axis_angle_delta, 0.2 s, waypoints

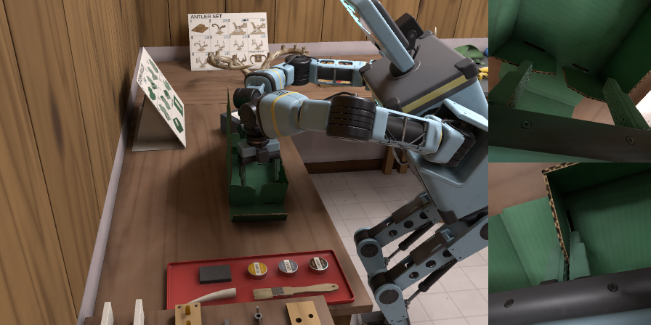R 550 -85 35, -17 0 -98, -2 100 1, 3. L 551 150 83, -6 0 -100, -95 -30 6, 88. Base. Camera 608 1321 791, -1 -87 -49, -100 1 1

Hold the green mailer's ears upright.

right position: -0.3 0.0 -1.2; rotation: -0.96 -0.22 0.14 0.6; gripper: 0.0
left position: 0.0 0.6 -0.7; rotation: -0.11 0.37 -0.92 6.5; gripper: 8.4
base: -0.1 0.0 0.0
